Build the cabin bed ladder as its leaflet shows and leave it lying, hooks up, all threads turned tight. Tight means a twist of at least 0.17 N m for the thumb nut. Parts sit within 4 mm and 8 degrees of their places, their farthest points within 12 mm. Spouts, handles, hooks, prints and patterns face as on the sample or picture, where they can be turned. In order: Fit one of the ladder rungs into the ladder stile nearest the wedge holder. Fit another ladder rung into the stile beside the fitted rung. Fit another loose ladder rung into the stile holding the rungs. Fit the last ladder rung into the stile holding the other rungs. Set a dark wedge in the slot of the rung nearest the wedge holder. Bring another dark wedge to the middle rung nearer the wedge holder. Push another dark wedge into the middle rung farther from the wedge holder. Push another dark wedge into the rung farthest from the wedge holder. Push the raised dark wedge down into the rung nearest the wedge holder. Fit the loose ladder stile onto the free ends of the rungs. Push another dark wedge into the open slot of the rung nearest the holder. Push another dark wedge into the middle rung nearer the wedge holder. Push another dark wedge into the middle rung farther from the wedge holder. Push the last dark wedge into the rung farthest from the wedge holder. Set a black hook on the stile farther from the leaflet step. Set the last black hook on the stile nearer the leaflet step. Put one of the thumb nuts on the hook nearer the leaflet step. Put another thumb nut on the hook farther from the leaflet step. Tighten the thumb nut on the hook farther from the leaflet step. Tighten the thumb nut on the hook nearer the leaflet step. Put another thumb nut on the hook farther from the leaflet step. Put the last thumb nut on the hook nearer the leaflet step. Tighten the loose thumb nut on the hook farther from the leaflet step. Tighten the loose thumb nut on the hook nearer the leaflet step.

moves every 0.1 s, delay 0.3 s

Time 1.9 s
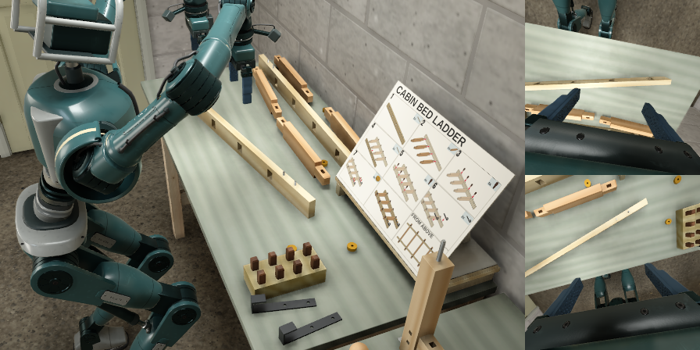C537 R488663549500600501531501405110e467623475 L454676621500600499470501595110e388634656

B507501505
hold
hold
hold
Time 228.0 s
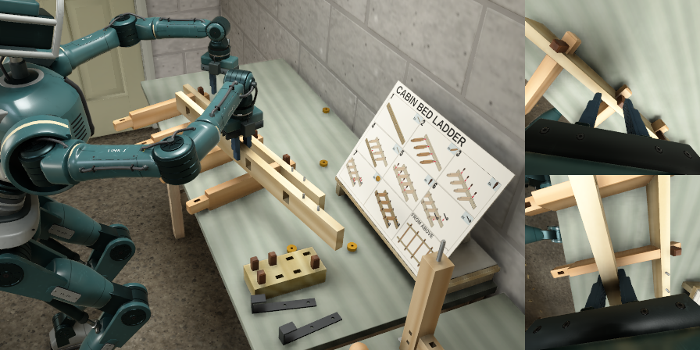C537 R483710544501600500582500557021e456664474 L467716635500600497594499465039e393668652

R449498510e501496507 L514499457501465500500e519497472
R448498511e501495511 L513501459500467500500e517498473
R448499511500500500500e502495515 L509506469500475500500
R449499511e502494519 L506509480500484500500
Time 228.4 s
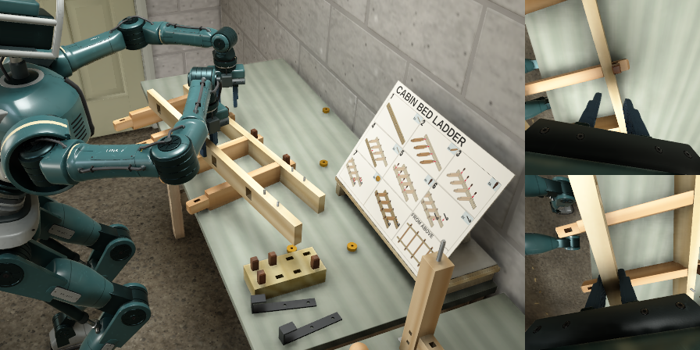C537 R461711548501600500582500557021e455663474 L473716615500600499598500519039e402666642

R448499511e501491524 L503506491500492500500
R449502511e501492527 L500502497
R457513509e501499527
R466526507e502508525
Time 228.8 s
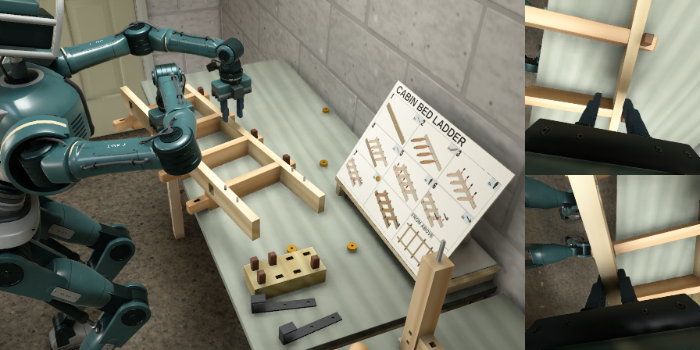C537 R438711552501600500583499556021e456661480 L477718601500600499584500554039e408666632

R479536505e503516519
R489538503e503520513
R495532501e502517508
R498523500e501513505
